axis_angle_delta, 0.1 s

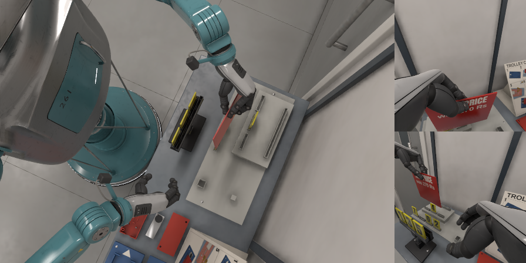R 358 -153 1053, -2 58 -81, 100 2 0, 45, tips 15 17 125, 21 77 125, 4 76 125. L 480 52 1128, -2 -61 -79, -99 9 -4, 0, tips 14 -38 124, 20 -50 125, 4 -53 124. Base. Camera 450 -173 2100, -3 16 -99, 96 28 1

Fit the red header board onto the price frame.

right position: 0.0 0.0 0.0; thumb: 0.0 0.0 0.0
left position: -5.0 -1.3 -0.1; rotation: -0.28 0.96 0.00 0.5; thumb: 0.3 -1.6 -0.6; index: 0.0 0.7 -0.3; middle: 0.0 0.4 -0.2
base: 0.0 0.0 0.0
